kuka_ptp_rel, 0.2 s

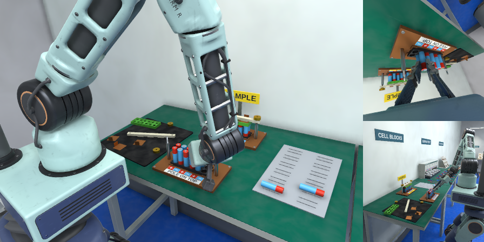R joints 77 43 18 131 53 43 -162, 338 -138 854, 49 58 -65, -76 64 0, 16. Torso joints 353. Base. Camera -180 -523 1300, 68 59 -44, 63 -78 -6

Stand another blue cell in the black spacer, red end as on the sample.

PTP_REL {A1 0.03, A2 0.63, A3 0.02, A4 -0.14, A5 0.14, A6 -0.39, A7 -0.41}
GRIP(0.0)
